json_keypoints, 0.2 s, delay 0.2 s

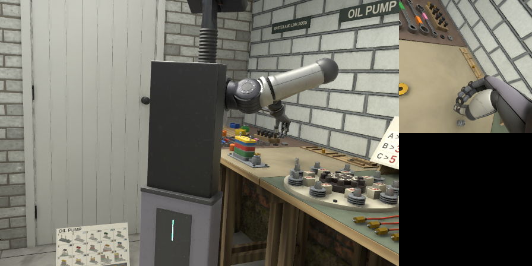R 446 -222 963, 0 -1 -100, 86 -50 1, 12, tips 13 26 105, 20 51 106, 5 51 105, -8 36 47. Base. Camera -1117 -467 1203, 91 38 -16, 39 -92 6
{"arm": {"points": [445.7, -221.3, 1082.9, 432.2, -214.0, 962.8, 459.9, -230.1, 963.0], "thumb": [12.6, 25.9, 104.6], "index": [20.4, 50.5, 105.5], "middle": [5.2, 50.6, 104.9], "ring": [-8.3, 35.9, 47.2]}, "base": [0.0, 0.0, 0.000]}

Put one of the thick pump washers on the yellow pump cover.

{"arm": {"points": [409.9, -106.1, 1104.1, 401.2, -101.7, 984.0, 419.4, -109.9, 984.1], "thumb": [13.6, 36.0, 101.6], "index": [19.0, 43.8, 103.4], "middle": [5.1, 46.5, 103.2], "ring": [-8.2, 36.0, 47.2]}, "base": [0.0, 0.1, 0.000]}
